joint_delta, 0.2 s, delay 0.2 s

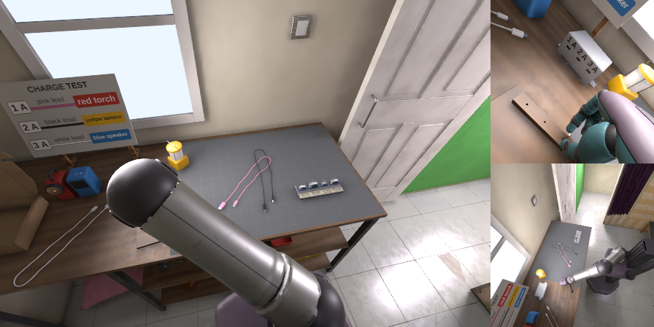R joints -51 55 -21 95 -1 -2 30, 545 320 45, 0 0 -100, 96 27 0, 3, tips 15 34 124, 16 60 126, 7 44 74, -10 41 66, -22 40 59. Torso joints 704. Base. Camera 19 135 808, 65 -18 -74, -26 -97 0

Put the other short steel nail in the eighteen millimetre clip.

R500500500500500500500497t500508500i501491500m500500500r500500500l500500499 B500500500
